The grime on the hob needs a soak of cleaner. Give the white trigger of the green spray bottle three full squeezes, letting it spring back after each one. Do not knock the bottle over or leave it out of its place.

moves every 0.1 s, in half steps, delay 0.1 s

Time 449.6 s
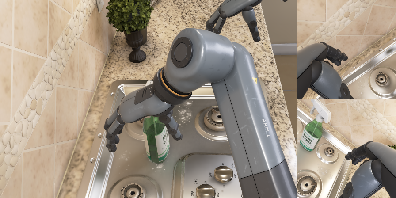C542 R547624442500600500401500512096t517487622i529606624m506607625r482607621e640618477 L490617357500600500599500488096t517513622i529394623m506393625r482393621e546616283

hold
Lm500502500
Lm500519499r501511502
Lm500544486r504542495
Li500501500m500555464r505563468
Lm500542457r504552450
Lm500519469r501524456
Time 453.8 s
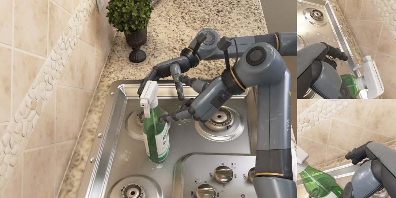C542 R496658430476540412404500526096t517487622i529606623m506607625r482607621e617656473 L505635398429541558542458581071t517513622i529395624m506456575r487460567e552653318

R499502496 L498500501500498500500
R494514477t500506502i499494501m500494500r501494500 L486504509501488502500e512508527
R489524455t500511502i499489501m500488500r501488500 L473510514501478502500e530520555
R484532443t500512501i499489501m500488500r501488500 L464518519500476500500e529510557
R483534439t500511500i499488500m500488500r501489500 L461520522500480500500e523498546
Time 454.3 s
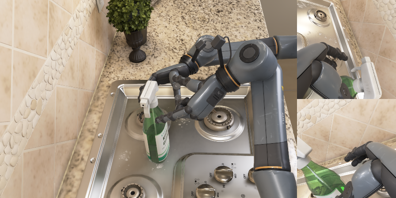C542 R495660425476541412404500526091t517492623i528599625m506601625r483601621e616657472 L502636400425540552535458584071t517513622i529395624m506456575r487460567e555655324

R484530440t500510500i499488500m500488500r501488500 L464518519e514494533
R487522446t500511500i499489500m500488500r501488500 L470514517e508496519
R491518458t500513500i499489500m500488500r501488500 L478510511
R493512472t500505500i500498500m500499500r500495500 L485508507
R496506485t500511499i500495499m500499499r500497500 L491504505500500500500
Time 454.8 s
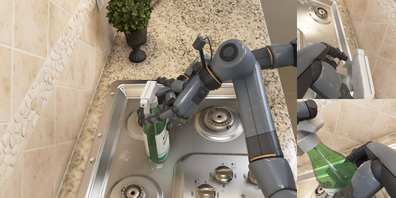C542 R491668410476540412404500526055t517510624i527582625m506581625r484580621e611660469 L493640404420541545527458587071t517513622i529395624m506456575r487460567e558654332

Rt501518498i499492499m500498499r500498500
Rt501519498i499490499m500496499
Rt500520497i499487499m500494499r500497499
Rt500520497
Ri499487499
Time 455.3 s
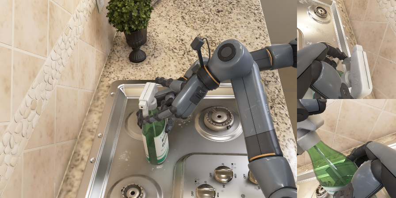C542 R490668408476540412404500526052t517513624i527582624m506582624r484580621e610660469 L492641405420541545527458587071t517513622i529395624m506456575r487460567e558653332

Rr500497500 L497502497t500495502i499510502
L495502494t500489502i498516502
L495502494i499515501
Lt500490500i500499500
L501500502t500491502i499507501
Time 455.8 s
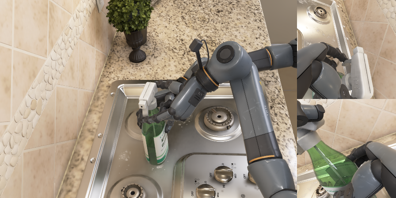C542 R490668408476540412404500526052t517513624i527581625m506581624r484580621e610660469 L491641404420541544527458587060t517506623i528404625m506456575r487460567e558654331

L503500503t501476503i498525501m500500497r500500497
Lt501463500i496543497
L500500503t501458498i496545495m500500497r500500497
Lt501458496m500500497r500500497
Lt501459495i497536493m500500497r500500497
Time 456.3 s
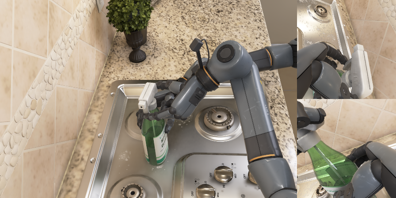C542 R490668408476540412404500527052t517513624i527581625m506581624r484580621e610660468 L492641405421541545527457586048t518498625i527413626m506456572r487460564e558654332

Lm500500497r500500497
Li497537493m500500497r500500497
hold
Lt500480500i499519499m500500499r500500499
L499500496t501500500i500500501m500500502r500500502
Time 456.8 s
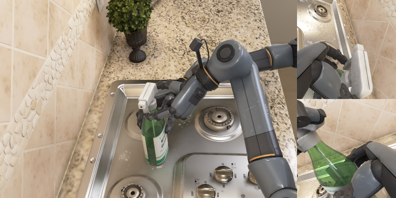C542 R490668408475540412404500527052t517513624i527581625m506581624r484580621e610660468 L492641405421541545527457586047t517497625i527412626m506456567r487460559e558654332

L498500494t500501500i500499500m500500502r500500502
Lt500500501i500501500
L499500498t501498501i500504501
L499502498t501498501i500504501
L497502497t501504499i500496500m500500502r500500502
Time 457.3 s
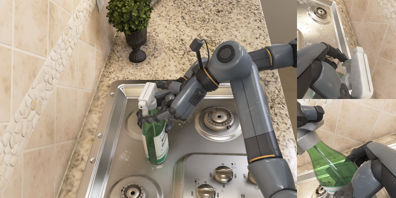C542 R490668409475540412404500527052t517513624i527581625m506581624r484580621e610660469 L491641404420541544527458587059t516505624i528403625m506456569r487460561e558654331

Lt501507498i501492498m500500504r500500504
Lt501508498i501491498m500500504r500500504
R500502500 Lt501506498i501495498m500500503r500500503
L500500500t500502500i500499500m500500502r500500502
hold
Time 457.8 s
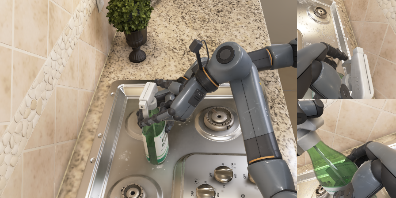C542 R490668409476540412404500527052t517513624i527581625m506581624r484580621e610660469 L491641404420541544527458587072t517513622i529395624m506456573r487460565e558654331

Lt500496501i500502501m500500501
Lt500488502i499511501
R500502500 Lt500485502i499511501
L501500502t500497501i499511500
Lt500492504i500507502
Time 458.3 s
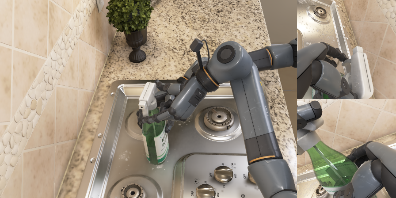C542 R490668409476540412404500526052t517513624i527581625m506581624r484580621e610660469 L491641404420541545527458587063t517509621i528402624m506456575r487460566e558654331

L498502501t500477505i498524502m500500497r500500498
Lt501460504i497538499r500500497
Lt501457501i496542496m500500497
L497500500t501459499i497539494m500500497r500500497
Lt500460498m500500497r500500497
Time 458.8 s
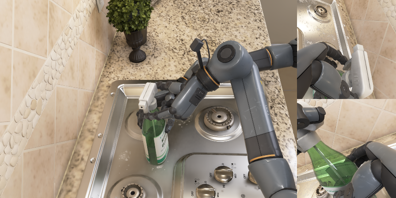C542 R490668408476540412404500526052t517513624i527581625m506581624r484580621e610660469 L492641405421541545527457586050t518501625i527413627m506456572r487460564e558654332

Lm500500497
Lt500462498m500500497r500500497
hold
Lt500465499i498535495m500500497r500500498
Lt500483501i499517499m500500499r500499500
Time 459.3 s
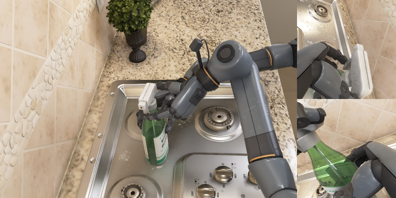C542 R490668408476540412404500527052t517513624i527581625m506581624r484580621e610660469 L492641405421541545527457586048t518498625i527412626m506456567r487460559e558654332

L497500497t501500500i500499500m500500501r500500501
Lt500501500m500500502
L497500497497500503500t500500501i500501501
L497500497t501498501i500504502r500500501
Lt502497501i500504502
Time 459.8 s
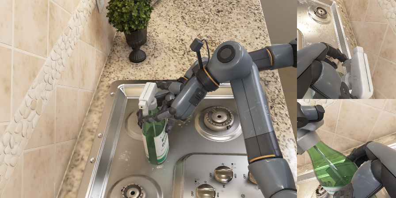C542 R491668409475540412404500527052t517513624i527581625m506581624r484580621e610660469 L491641404420541544527458587060t516506624i528403626m506456568r487460560e558654332

L497502497t501502499i500496499m500500503r500500503
Lt501504499i501494498m500500505r500500504
Lt501505498i501492497m500500505r500500504
Lt501505499i501491497m500500504r500500503
Lt500503499r500500502
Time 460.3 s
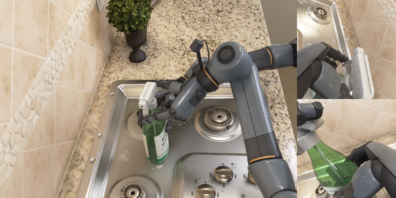C542 R491668409476540412404500527052t517513624i527581625m506581624r484580621e610660469 L491641404420541544527459587066t517511623i528400625m506456572r487460564e558654331

Lt499501500i500496499
Lm500500501r500500501
L499500498i500501500
hold
hold
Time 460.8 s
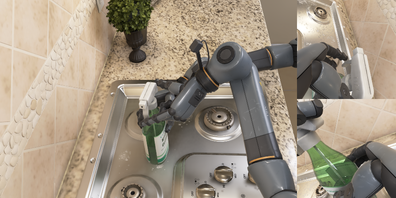C542 R490668409476540412404500527052t517513624i527581625m506581624r484580621e610660469 L491641404420540544527458587072t517513622i529394624m506456575r487460566e558654331

Lt500499500i500501500
Lt500494502i499511502
L500500503t500488502i499516502
Lt500491502i499515501
Lt500499500i500501500
L501500502t500486503i499514502m500500498r500500499
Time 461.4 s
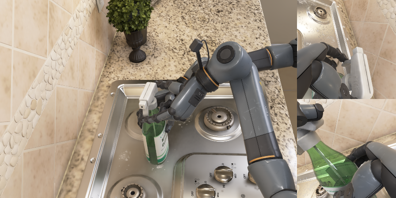C542 R490668409476540412404500527052t517513624i527581625m506581624r484580621e610660469 L491641404420541544527458587061t517508623i528405625m506456575r487460567e558654331

L503500503t501468504i498530500m500500497r500500497
Lt501456501i496543495
R500502500 L500500503m500500497r500500497
Lt500459499i497537493m500500497r500500497
Rt499520497m500495500 Lt500460498m500500497r500500497
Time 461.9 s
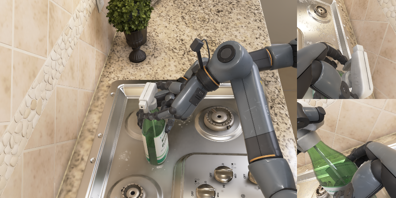C542 R490668408476540412404500526052t517513624i527581625m506581624r484580621e610660469 L492641405420540545527457586049t518500625i527413626m506456572r487460563e558654332

Lm500500497r500500497
Lm500500497r500500497
Rt499515498i500490499m500496499 Lt500471500i498528496m500500498
Rt500505500i500497500m500499500r500499500 L497500497t500490501i499510500m500500501r500500501
Rt500499500i500501500m500501500r500501500 L496500495t500501500i500499500m500500502
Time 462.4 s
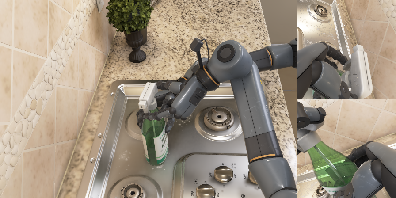C542 R490668408476540412404500527052t517513624i527581625m506581625r484580621e610660469 L492641405420540545527457586048t517499625i527413626m506456567r487460559e559654332

Rt500499500i500501500m500501500r500502500 Lt500501500i500499500
Rt500499500i500502500m500502500r500502500 L499502498t501500501i500502501
Rt500498500i500502500m500503500r500503500 L499502498i500504501
Rt499495500i501505500m500506500r499506500 Lt501501500i500500501m500500501r500500501
Rt499489500i501510500m500510500r499511500 L499502498t501503499i500494499m500500503r500500504
